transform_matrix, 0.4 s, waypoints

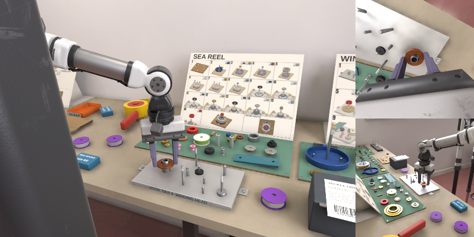R 618 -71 39, 0 0 -100, -39 92 0, 46. Base. Camera 44 -266 411, 89 24 -38, 24 -97 -5
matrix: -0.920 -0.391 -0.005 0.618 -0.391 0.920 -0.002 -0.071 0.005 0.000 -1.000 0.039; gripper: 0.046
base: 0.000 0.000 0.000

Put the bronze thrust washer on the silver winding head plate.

matrix: -0.921 -0.391 -0.002 0.618 -0.391 0.921 -0.004 -0.071 0.003 -0.003 -1.000 0.029; gripper: 0.036
base: -0.001 0.000 0.000
